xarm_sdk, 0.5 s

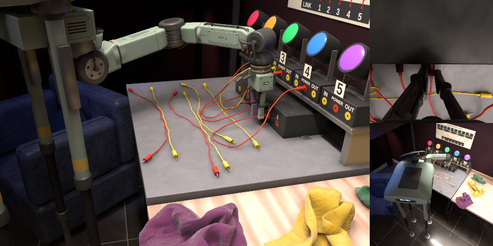R 654 -367 46, 6 -4 -100, -49 -87 0, 12. Base. Camera -224 -979 516, 60 67 -44, 75 -66 0
arm.set_servo_cartesian([653.7, -367.4, 45.5, 180.0, -4.1, -29.3])
arm.set_gripper_position(86)
base.move(0.0, 0.0, 0.0)

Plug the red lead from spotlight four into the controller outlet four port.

arm.set_servo_cartesian([667.1, -374.2, 45.2, 180.0, -5.1, -29.4])
arm.set_gripper_position(2)
base.move(-0.1, 0.0, 0.0)
